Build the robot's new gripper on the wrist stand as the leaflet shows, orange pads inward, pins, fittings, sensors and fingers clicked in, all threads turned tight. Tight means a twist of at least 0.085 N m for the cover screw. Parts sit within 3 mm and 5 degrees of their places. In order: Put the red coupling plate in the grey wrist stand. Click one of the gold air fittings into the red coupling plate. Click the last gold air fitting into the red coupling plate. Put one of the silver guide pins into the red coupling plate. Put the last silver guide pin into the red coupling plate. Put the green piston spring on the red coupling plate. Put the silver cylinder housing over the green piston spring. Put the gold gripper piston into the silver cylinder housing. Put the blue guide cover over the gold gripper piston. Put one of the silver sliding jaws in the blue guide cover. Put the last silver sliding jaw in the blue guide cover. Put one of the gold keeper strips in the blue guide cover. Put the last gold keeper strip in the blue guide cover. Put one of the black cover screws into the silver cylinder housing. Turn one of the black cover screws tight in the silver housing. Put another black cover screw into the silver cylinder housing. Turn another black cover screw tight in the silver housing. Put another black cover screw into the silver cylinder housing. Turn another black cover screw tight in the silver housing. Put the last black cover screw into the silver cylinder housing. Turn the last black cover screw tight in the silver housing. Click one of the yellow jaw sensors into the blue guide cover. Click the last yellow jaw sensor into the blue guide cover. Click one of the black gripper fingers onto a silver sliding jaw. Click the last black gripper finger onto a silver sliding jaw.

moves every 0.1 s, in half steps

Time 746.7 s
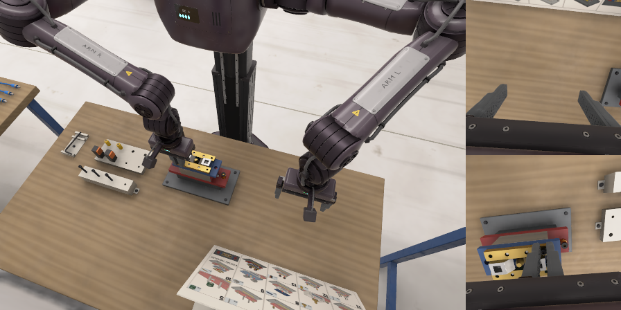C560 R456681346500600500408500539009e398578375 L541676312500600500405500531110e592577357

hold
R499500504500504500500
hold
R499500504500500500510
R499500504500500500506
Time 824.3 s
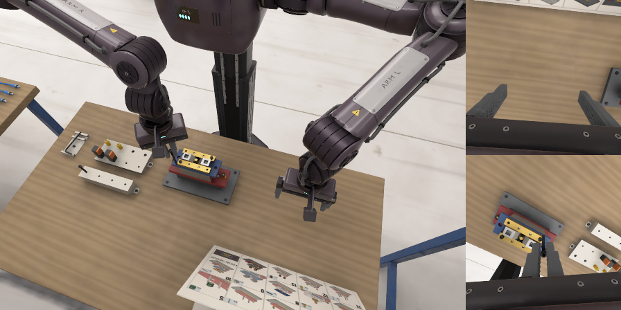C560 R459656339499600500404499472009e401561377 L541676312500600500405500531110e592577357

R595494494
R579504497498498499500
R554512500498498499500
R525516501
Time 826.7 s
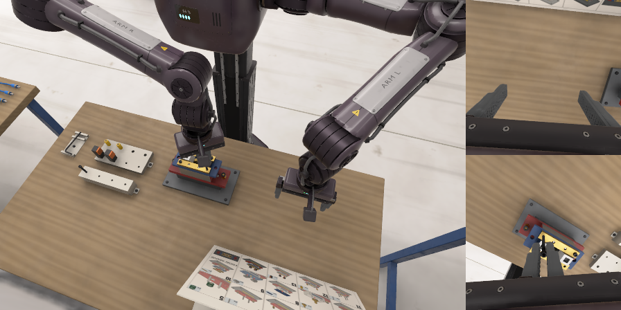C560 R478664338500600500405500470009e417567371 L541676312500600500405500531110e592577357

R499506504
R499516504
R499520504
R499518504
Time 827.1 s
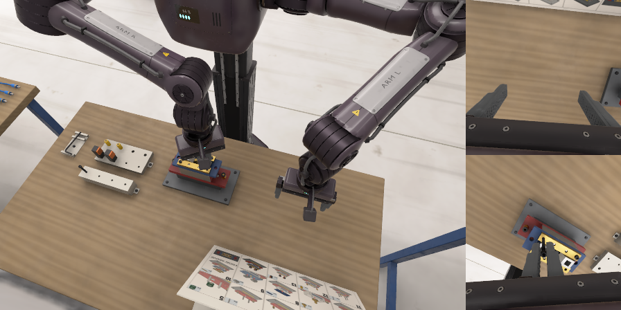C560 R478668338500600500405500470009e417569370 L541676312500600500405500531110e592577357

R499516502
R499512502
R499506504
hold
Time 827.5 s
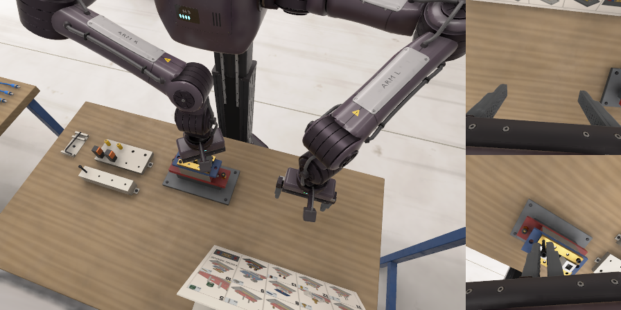C560 R478670338500600500405500470009e417571370 L541676312500600500405500531110e592577357

hold
hold
R499514504
R499528504
R499534502
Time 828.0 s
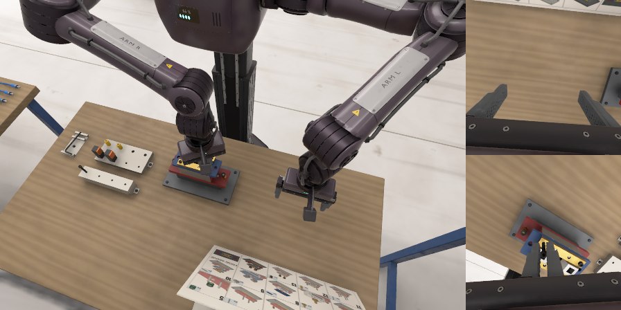C560 R478674338500600500405500470009e418573369 L541676312500600500405500531110e592577357

R499532502
R499528504
R497518503
R499512504
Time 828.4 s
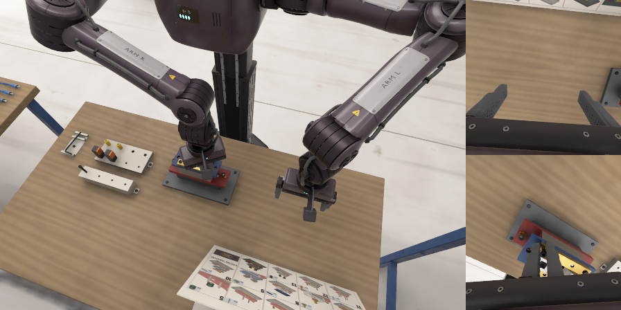C560 R478680338500600500405500470009e419576369 L541676312500600500405500531110e592577357

R499510502
R499506502
R499502502
hold
hold
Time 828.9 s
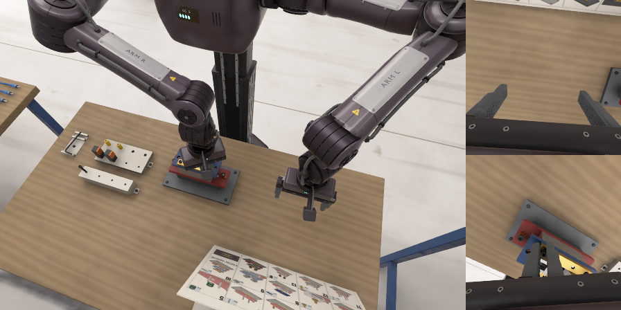C560 R478681338500600500405500470009e419577368 L541676312500600500405500531110e592577357

R497502503500534500500
R494500504500568500500e494516500
R493500506500580500500
R493500506500580500500
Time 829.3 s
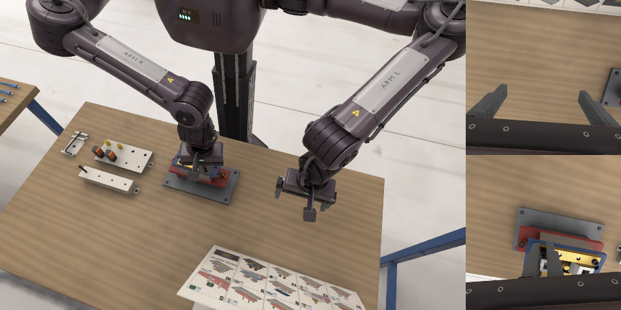C560 R477681338500600500401500510009e417580368 L541676312500600500405500531110e592578357

R495500507500580500500
R495500507500574500500e494518500
R498500506500546500500e504502500
R500500504500516500500
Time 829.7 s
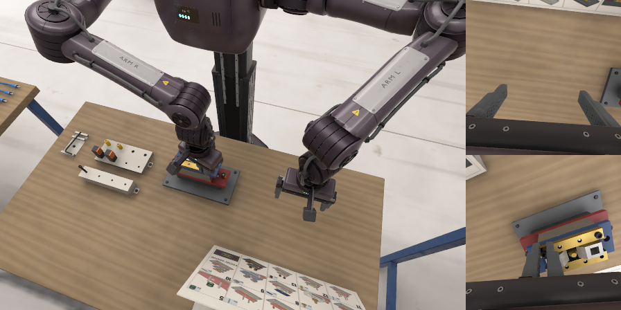C560 R476681338500600500418500557009e415583369 L541675312500600500405500531110e592577357

R500500504
hold
R500500504500498500510
R500498504500498500506
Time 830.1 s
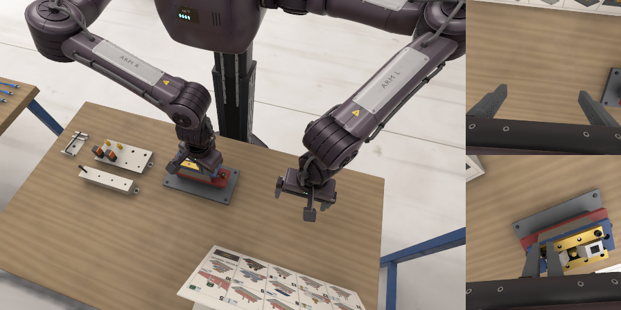C560 R476681338500600500418500558009e415583369 L541676312500600500405500531110e592577357

R500498504500492500500
R501498503500454500500
R504498501500414500500
R504498501500396500500
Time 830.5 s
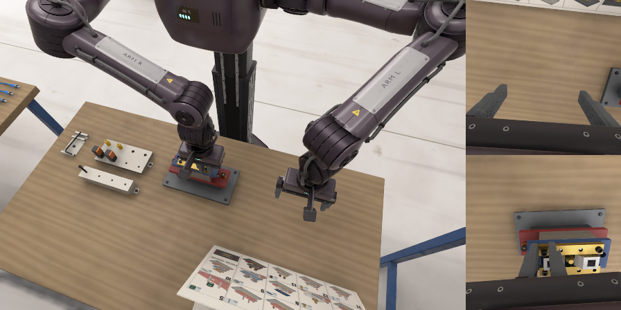C560 R477681338500600500401500517015e417580368 L541676312500600500405500531110e592577357

R504498501500394500500
R505498504500394500500
R502498505501400498485e521468502
R500498504501438498500
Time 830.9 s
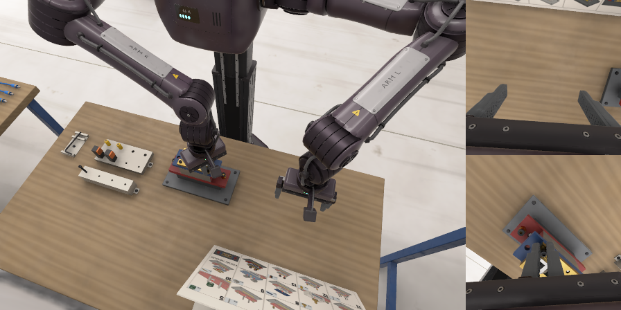C560 R478681339500600500417500445009e421573369 L541676312500600500405500531110e592577357

R499498504500480500500
hold
R497498503498508499500
R495498502498546499500
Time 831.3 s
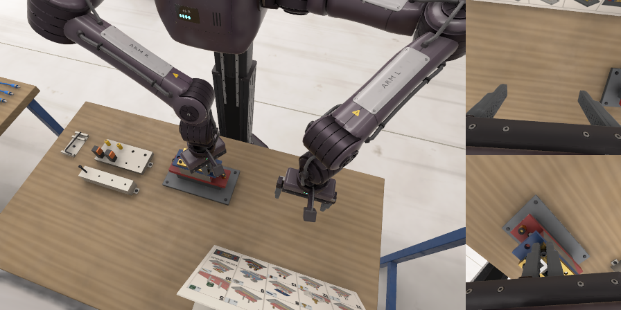C560 R478681339500600500415500447009e421572369 L541676312500600500405500531110e592577357

R493498502500586500500
R493498502500604500500
R492498503500608500500
R492498503500608500500e489528500
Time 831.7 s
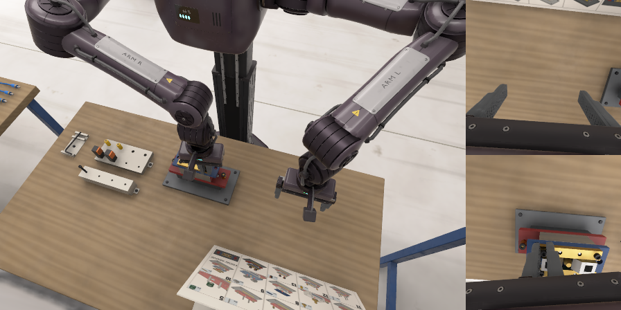C560 R477681338500600500403500524009e417580368 L541676312500600500405500531110e592577357

R493498506500598500510
R496498505500560500506
R497498503500520500500
hold
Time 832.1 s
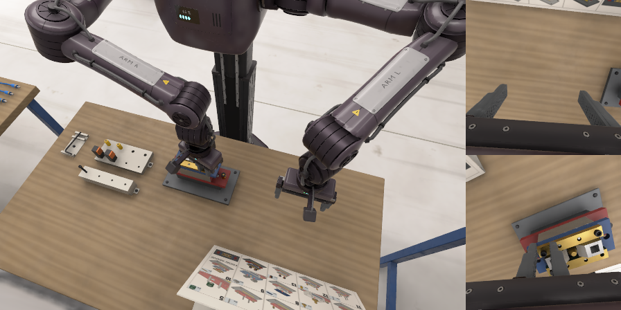C560 R476681339500600500419500558015e415583369 L541675312500600500405500531110e593578357

R500498504500492500500
R503498503500454500500
R504498501500412500500
R504498501500396500500
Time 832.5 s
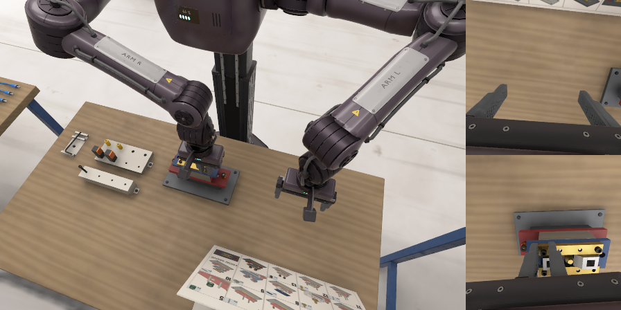C560 R477681338500600500401500516015e417580369 L541676312500600500405500531110e592578357

R506498502500394500500
R505498504500392500500e526466499
R502498505500400500485
R500498504500440500500
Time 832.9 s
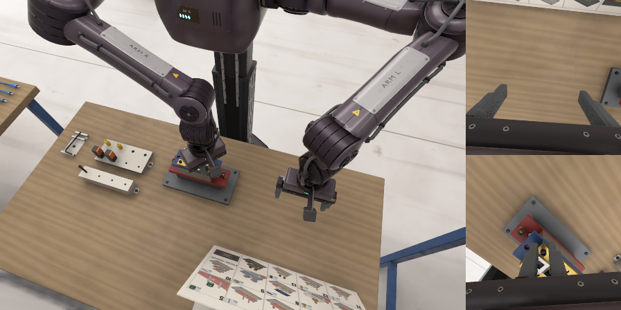C560 R478681339499600500417499444015e421573369 L541676312500600500405500531110e592577357

R500500504501480498500
R499500502
hold
hold
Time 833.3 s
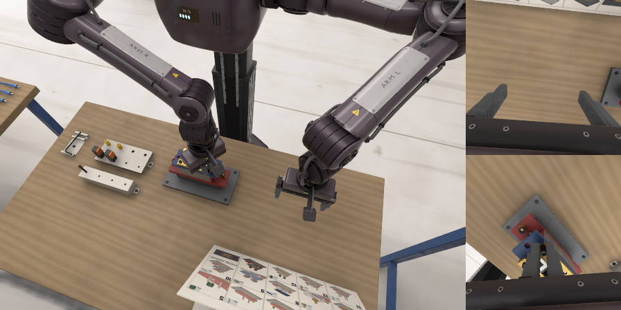C560 R478681339500600500419500441009e421572369 L541676312500600500405500531110e592577357

R497500501500508500500
R496500500500546500500
R494500500498586499500
R493500502497604501500
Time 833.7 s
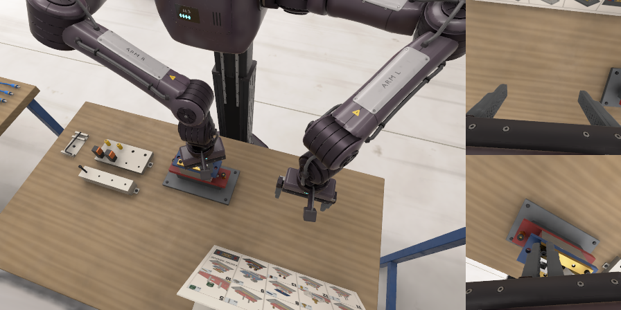C560 R478681339500600500402500482009e419576369 L541676312500600500405500531110e592577357

R493500502499608502500e486530499
R492500503500608500500
R492500503500600500510
R494498504500560500506
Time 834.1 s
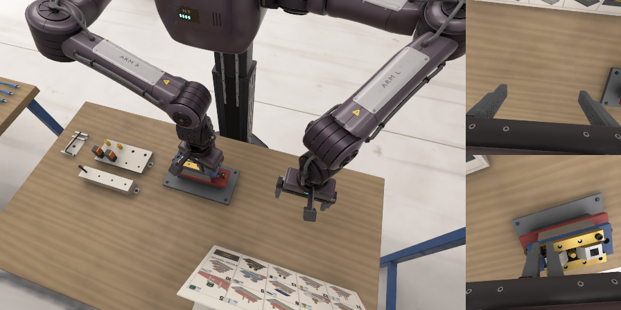C560 R477681339500600500416500555009e415583369 L541676312500600500405500531110e592577357

R497498503500520500500
hold
hold
hold
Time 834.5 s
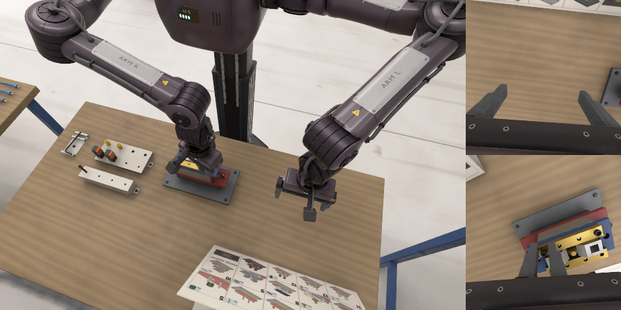C560 R476681339500600500419500558015e415584369 L541676312500600500405500531110e592577357

R500500504500492500500
R503500503500454500500
R504498501500414500500e520470497
R504498500498396499500
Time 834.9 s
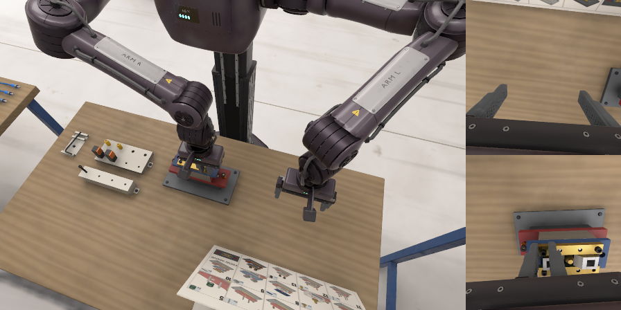C560 R477681338500600500401500517015e417580368 L541675312500600500405500531110e592577357

R506498502498394499500
R504498506500392500500
R502498505500400500485
R501498503500440500500
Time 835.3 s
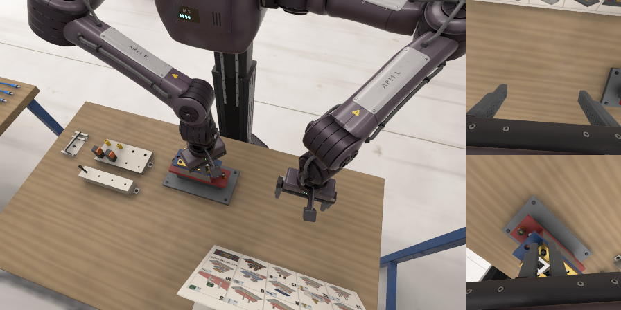C560 R478681339500600500417500445015e421573369 L541676312500600500405500531110e592577357

R499498502500480500500
hold
R497498503500508500500
R495498502500548500500
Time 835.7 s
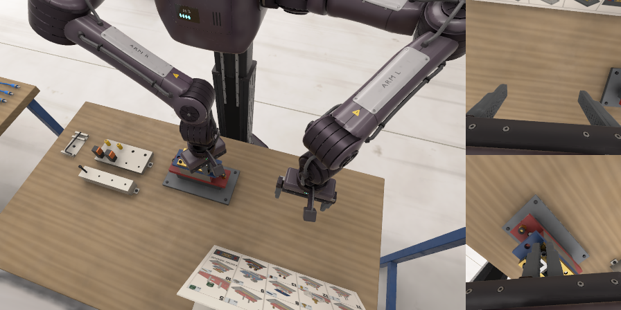C560 R478681339500600500415500447008e421573369 L541676312500600500405500531110e592577357

R493498502500588500500
R493498502498604499500e486530499
R492498503498606499500
R492498503500606500500
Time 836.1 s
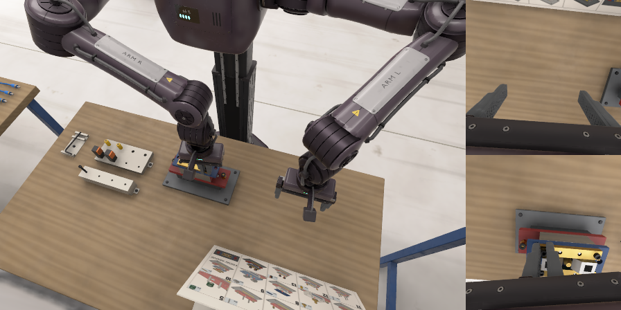C560 R477681338500600500403500524008e417579369 L541676312500600500405500531110e592577357

R493498506500598500510
R496498505500562500506
hold
R499498504500502500500
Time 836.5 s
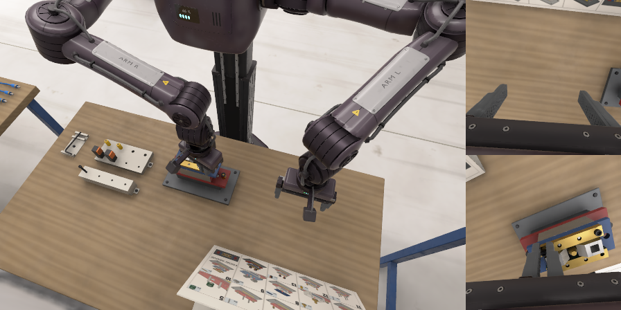C560 R476681339500600500419500558013e415584369 L541676312500600500405500531110e592577357

hold
hold
R499500502500492500500
R501500503500454500500
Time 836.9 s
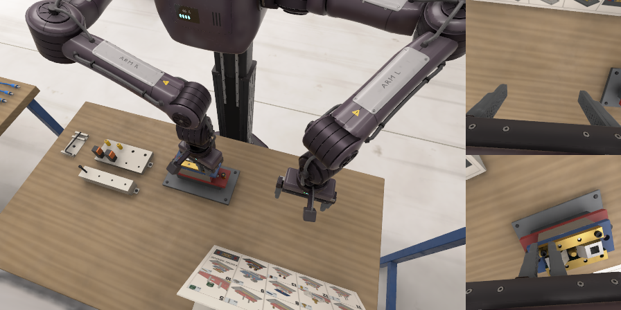C560 R476681339500600500414500552014e415584369 L541676312500600500405500531110e592577357

R504498501500414500500e520470497
R506498502500396500500
R506498502500394500500
R505498504500394500500
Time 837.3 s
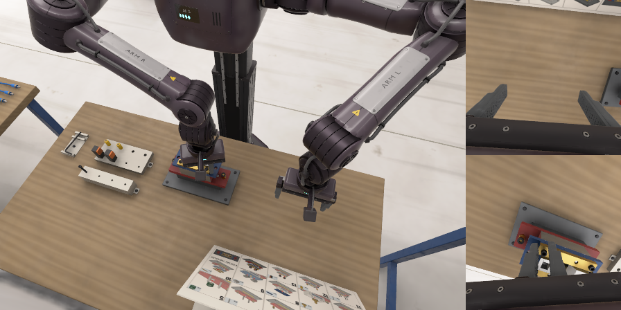C560 R478681338500600500403500476014e419577368 L541676312500600500405500531110e592577357

R502498505501400498486
R500498504501438498500
hold
R499500504500498500500
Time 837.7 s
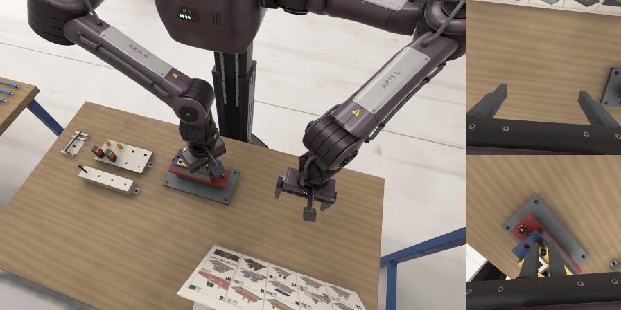C560 R478681339500600500419500442014e421573369 L541676312500600500405500531110e592577357

hold
hold
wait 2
R496498500500546500500
R494498500498592499500e490524498
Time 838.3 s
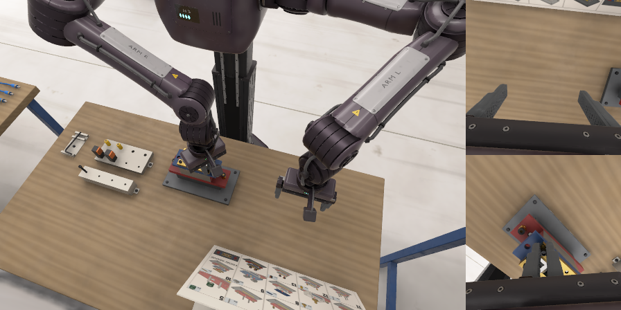C560 R478681339500600500411500454008e420574369 L541676312500600500405500531110e592577357

R493498502498606499500
R493498502500606500500
R492498503500606500500
R494498504499598502510
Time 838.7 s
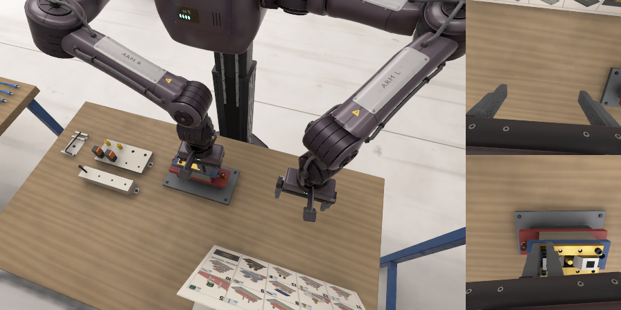C560 R477681339500600500406500534008e416581369 L541676312500600500405500531110e592577357

R494498504499560502506
R497498503500520500500
hold
R500500504500492500500
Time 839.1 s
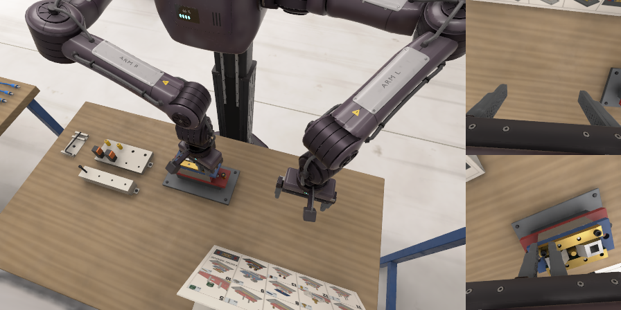C560 R476681339500600500418500558014e415584369 L541676312500600500405500531110e592577357

R503500503500454500500
R504498501500414500500
R504498501500396500500e522466498
R506498502500394500500
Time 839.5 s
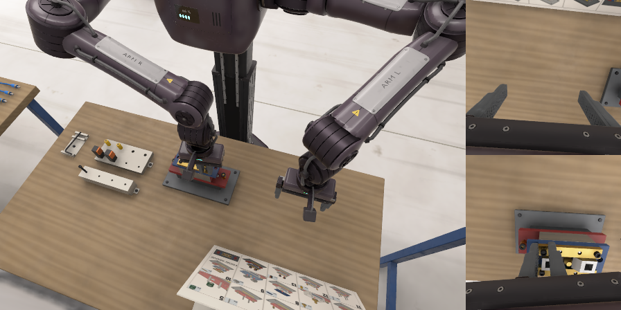C560 R477681338499600500400499507014e418579368 L541676312500600500405500531110e592577357

R505498504501392498500
R504498506501400498486
R500498504500440500500
R499498502498480499500
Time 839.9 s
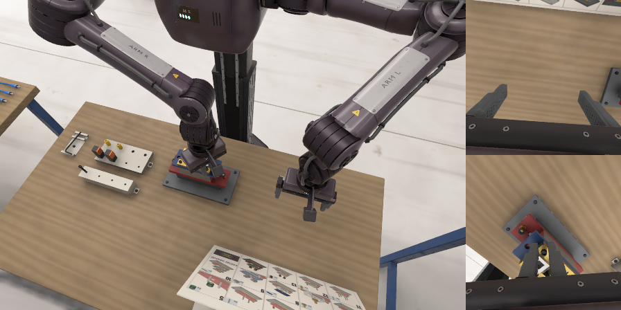C560 R478681339500600500418500443014e421573369 L541676312500600500405500531110e592577357

hold
hold
hold
R497498503500508500500
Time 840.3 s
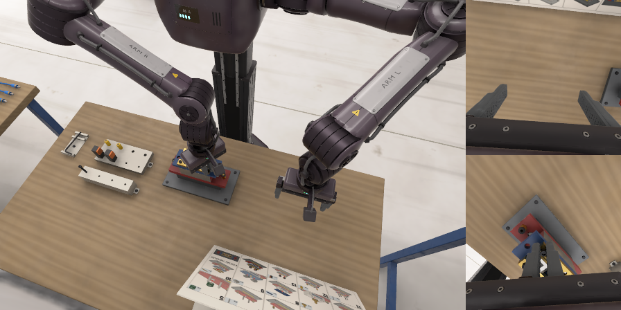C560 R478681339500600500419500442009e421573369 L541676312500600500405500531110e592577357

R495498502500546500500
R493498502500586500500
R493498502500604500500e490528498
R492498503500606500500
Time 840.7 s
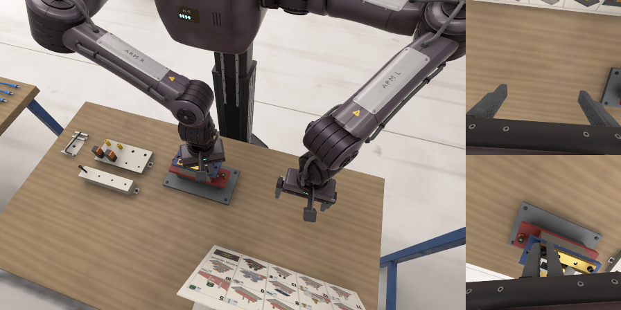C560 R478681338500600500400500493009e418578368 L541676312500600500405500531110e592577357

R493498506500606500500
R493498506500600500510
R496498505500562500506
hold
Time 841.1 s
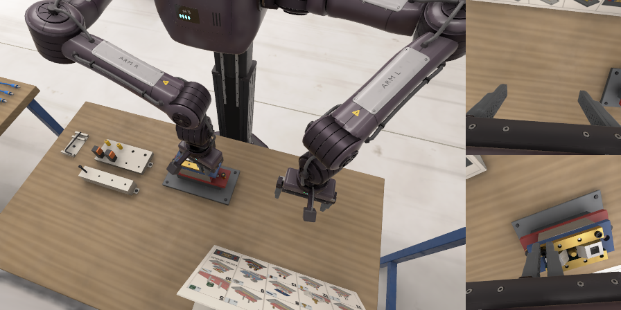C560 R476681339500600500418500557009e415584369 L541676312500600500405500531110e592577357

R499498504500502500500
hold
hold
R499500502500492500500
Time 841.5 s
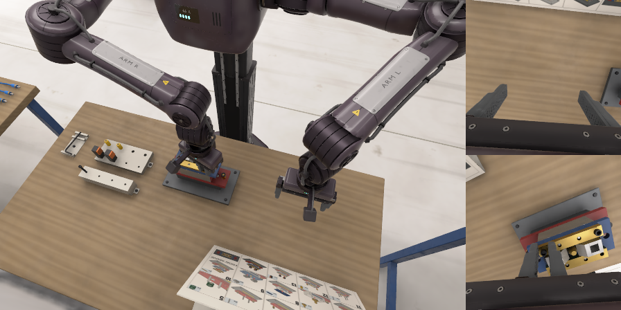C560 R476681339500600500419500558015e415584369 L541676312500600500405500531110e592577357

R501500503500454500500
R504498501500414500500
R504498501500396500500e522466498
R506498502500392500500
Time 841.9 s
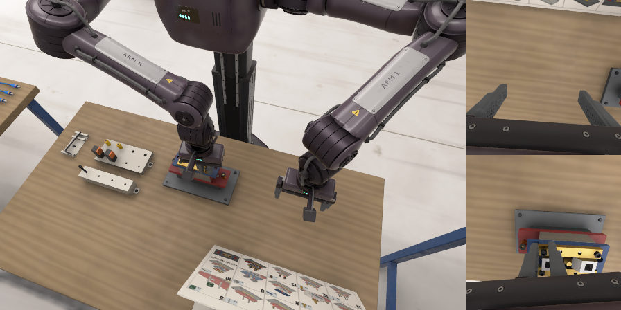C560 R477681338500600500400500506015e418579368 L541676312500600500405500531110e592577357

R505498504500394500500
R504498506501402498485
R500498504501438498500
hold
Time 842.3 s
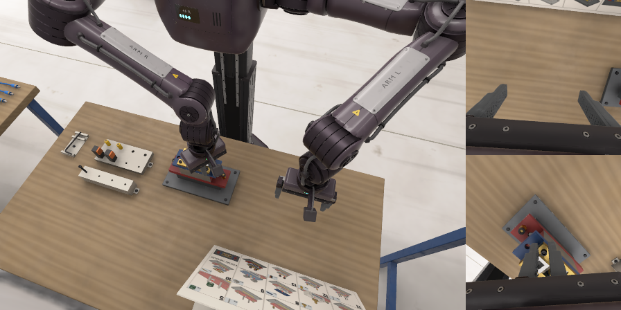C560 R478681339500600500418500442015e421573369 L541676312500600500405500531110e592577357

hold
hold
hold
R499498502500508500500
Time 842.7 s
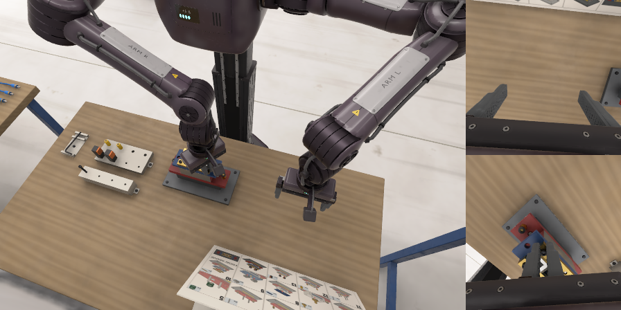C560 R478681339500600500419500442009e421573369 L541676312500600500405500531110e592577357

R497498501498546499500
R494498500498586499500
R493498502500602500500e490530498
R493498502500606500500
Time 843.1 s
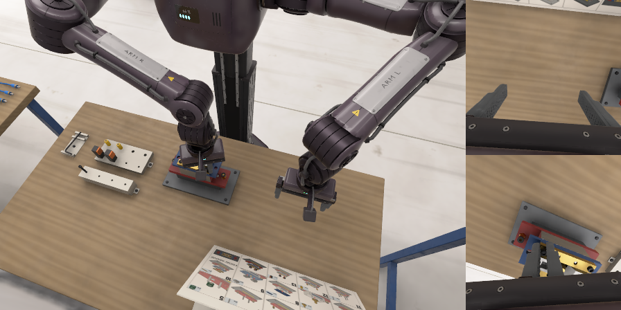C560 R478681338500600500400500493009e418578369 L541676312500600500405500531110e592577357

R492498503499608502500
R494498504499600502510
R494498504500560500506
R497498503500520500500
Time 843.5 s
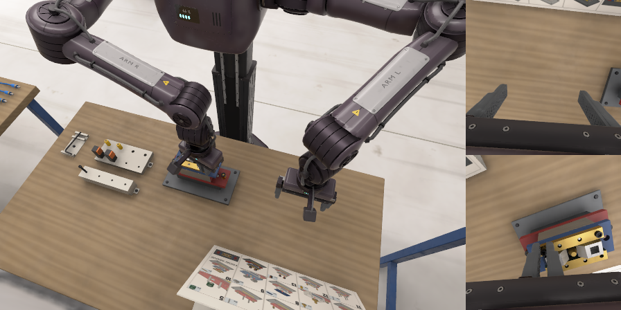C560 R477681339500600500418500557009e415584369 L541676312500600500405500531110e592577357

hold
hold
hold
R500500504500492500500
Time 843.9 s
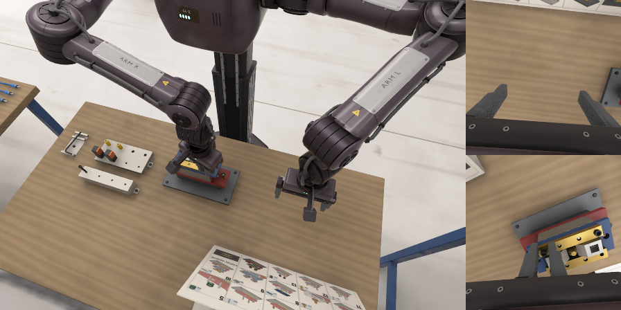C560 R476681339500600500419500558015e415584369 L541676312500600500405500531110e592577357

R501500503500454500500
R504498501500414500500e520470497
R506498502500396500500
R506498502500392500500
